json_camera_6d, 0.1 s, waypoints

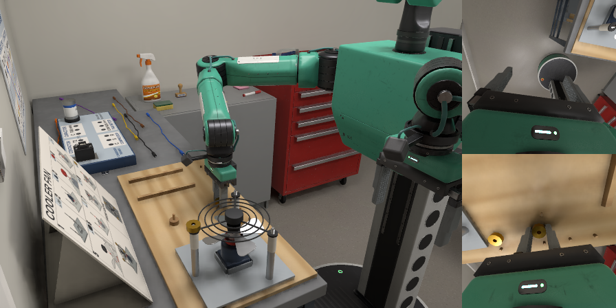R -31 132 1036, 0 90 44, -45 -40 80, 29. L 282 98 576, 0 89 45, -45 -40 80, 110. Base. Camera 605, 1 -90 -44
{"right": {"position": [-0.031, 0.132, 1.036], "rotation": [-0.891, 0.198, -0.408, -0.453, -0.397, 0.798], "gripper": 0.029}, "left": {"position": [0.282, 0.098, 0.576], "rotation": [-0.892, 0.198, -0.406, -0.452, -0.401, 0.797], "gripper": 0.110}, "base": [0.000, 0.000, 0.000]}

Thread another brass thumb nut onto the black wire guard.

{"right": {"position": [-0.026, 0.096, 1.006], "rotation": [-0.897, 0.190, -0.398, -0.441, -0.402, 0.802], "gripper": 0.000}, "left": {"position": [0.282, 0.098, 0.576], "rotation": [-0.892, 0.198, -0.406, -0.452, -0.400, 0.797], "gripper": 0.110}, "base": [0.000, 0.000, 0.001]}
